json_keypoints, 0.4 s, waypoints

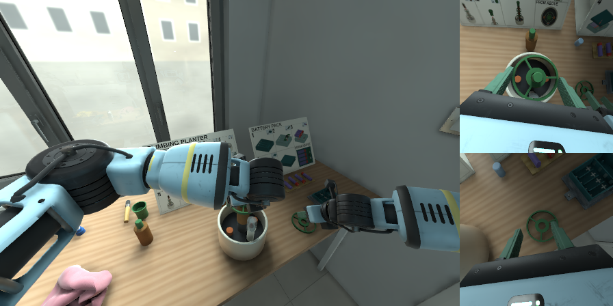R 557 -291 84, 57 6 -82, 9 -100 0, 58. L 523 -44 196, 53 11 -84, 21 -98 1, 89. Base. Camera 188 0 569, 86 0 -52, 0 -100 0
{"right": {"points": [488.2, -297.4, 181.5, 553.6, -252.1, 83.7, 560.7, -329.4, 83.4]}, "left": {"points": [459.9, -57.3, 297.4, 535.0, -97.7, 197.0, 511.8, 9.0, 196.0]}, "base": [0.0, 0.0, 0.000]}

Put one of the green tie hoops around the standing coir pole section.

{"right": {"points": [488.1, -297.4, 181.6, 553.6, -252.1, 83.8, 560.7, -329.4, 83.6]}, "left": {"points": [459.3, -57.4, 295.6, 537.0, -107.0, 195.5, 509.7, 18.3, 194.4]}}
